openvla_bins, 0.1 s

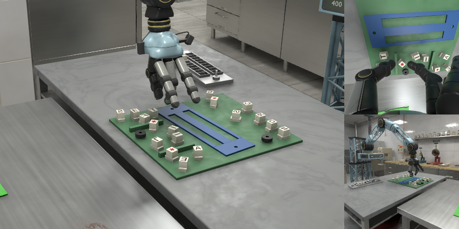R -24 -56 1526, 5 94 33, 47 27 -84, 30, tips 0 -28 176, 30 125 157, 0 25 178, -30 125 157. Camera 702, 2 -91 -42

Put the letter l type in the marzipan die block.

125 137 108 128 116 121 51 128 128 128 128 128 128 128 128 128 128 128 128
